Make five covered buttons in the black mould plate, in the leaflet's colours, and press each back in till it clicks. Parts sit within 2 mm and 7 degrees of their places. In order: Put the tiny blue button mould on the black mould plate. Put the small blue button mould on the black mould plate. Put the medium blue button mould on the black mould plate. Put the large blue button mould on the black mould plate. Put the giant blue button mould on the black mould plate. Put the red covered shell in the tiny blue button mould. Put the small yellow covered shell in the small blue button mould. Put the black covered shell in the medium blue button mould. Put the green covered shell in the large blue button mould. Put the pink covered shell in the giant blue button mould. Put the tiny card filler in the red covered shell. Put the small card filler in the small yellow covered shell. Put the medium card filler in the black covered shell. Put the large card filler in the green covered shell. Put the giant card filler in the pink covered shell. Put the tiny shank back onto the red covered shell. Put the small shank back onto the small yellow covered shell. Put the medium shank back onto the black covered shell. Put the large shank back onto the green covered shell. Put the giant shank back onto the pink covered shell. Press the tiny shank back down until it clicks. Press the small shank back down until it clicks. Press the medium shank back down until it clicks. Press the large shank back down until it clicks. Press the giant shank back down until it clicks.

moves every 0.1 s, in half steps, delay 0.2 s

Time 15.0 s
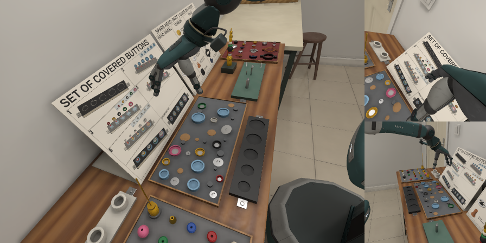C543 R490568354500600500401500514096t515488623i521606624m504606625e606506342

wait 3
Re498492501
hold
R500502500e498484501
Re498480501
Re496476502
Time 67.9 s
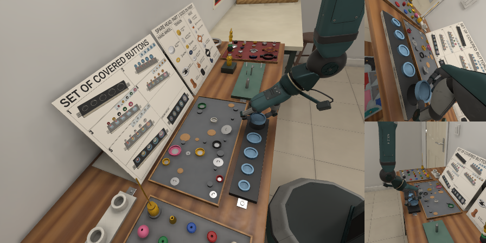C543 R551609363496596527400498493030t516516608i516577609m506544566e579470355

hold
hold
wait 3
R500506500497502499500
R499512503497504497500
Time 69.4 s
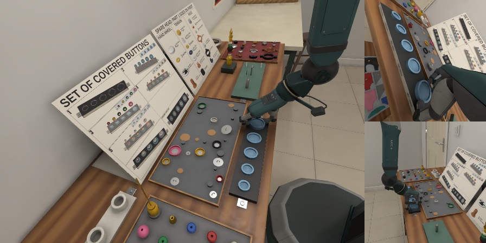C543 R551616364500597523400501499030t516516608i516577608m506544566e576475357

Rt500498502
Ri500502502
hold
hold
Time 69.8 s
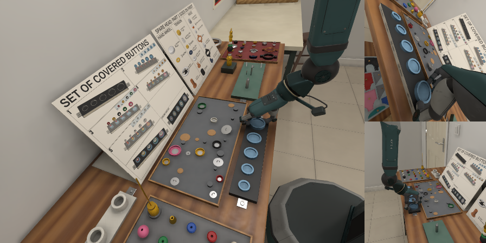C543 R551615364500597523400501499031t516514609i516577610m506544566e576475357

Ri500502502
Ri499502502
Ri499503502
hold
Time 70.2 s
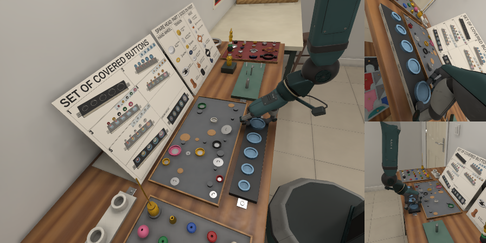C543 R551615363500597523400500499032t516514610i516577610m506544566e576475357

R499502503i500504502
R499494503
R498486501
R493472494m500500501
R487462484496498502500t501504497i501495496m500500508
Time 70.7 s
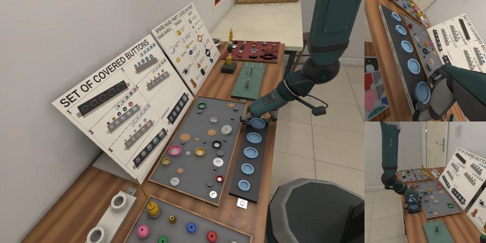C543 R551615363500597523400500499033t516514610i516579612m506544566e577474356

R472468464494498500500t501511496i501489495
R455482445490496502500t501511497i501490496
R441492427486496504500t501504499i501494499
R433498417484496504500i500496500
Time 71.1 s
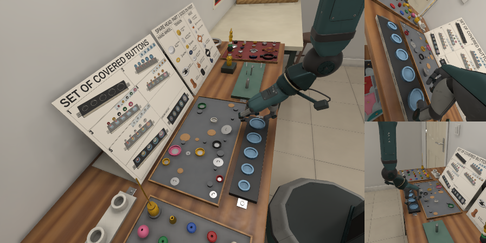C543 R548608360499598521400500498026t516519607i516575609m506543573e580468352

R431500414484496502500t500499500
R431500414484498502500i500498500
R433498411484500502500
R435500412483500501500t500505499i501494498m500500498
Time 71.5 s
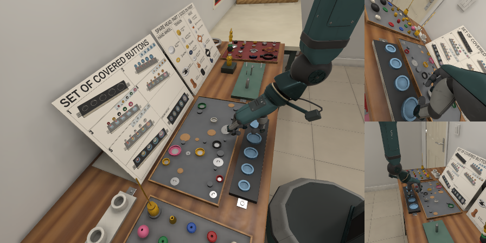C543 R534608344497599511400498495018t517523606i517568608m506544574e578468342

R441500421485500500500t500502499i500498499m500500499
R448500433487502501500t501506499i501496498m500500498
R460504445489502500500t500500501i499503501m500500501
R469508457492502501500
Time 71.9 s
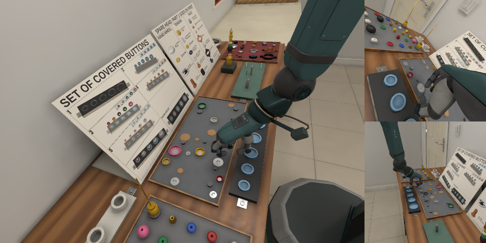C543 R521608326497600500400497495013t517526606i518564607m506544573e576471333

R479510470
R488512481496500502500i500501500
R494510492
hold
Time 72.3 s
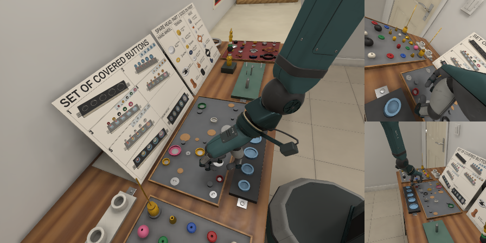C543 R513609317497600494400496497014t517527606i517567608m506544574e574475328

R500502500
hold
hold
R500500500
hold
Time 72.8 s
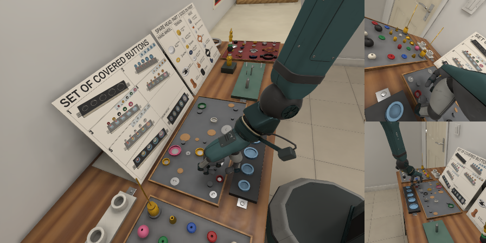C543 R513611316496600493400496497014t517526607i517567607m506544574e573477328

hold
R499506498
R499514498
R498520496
R500524496
R501522497
